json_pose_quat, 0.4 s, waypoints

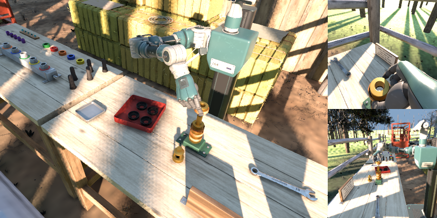R 523 92 219, -26 47 -84, 87 49 1, 33, tips 14 14 124, 15 78 125, 6 45 62, -10 43 56, -22 42 51. Base. Camera 1125 300 731, -65 -40 -65, -56 83 5
{"arm": {"position": [0.523, 0.092, 0.219], "rotation": [0.242, -0.481, -0.830, -0.145], "gripper": 0.033, "thumb": [0.014, 0.014, 0.124], "index": [0.015, 0.078, 0.125], "middle": [0.006, 0.045, 0.062], "ring": [-0.010, 0.043, 0.056], "little": [-0.022, 0.042, 0.051]}, "base": [0.000, 0.000, 0.000]}

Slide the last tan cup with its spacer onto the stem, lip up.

{"arm": {"position": [0.523, 0.093, 0.201], "gripper": 0.018, "thumb": [0.018, 0.040, 0.119], "index": [0.017, 0.054, 0.119], "middle": [0.006, 0.044, 0.063], "ring": [-0.011, 0.043, 0.056], "little": [-0.021, 0.041, 0.052]}}
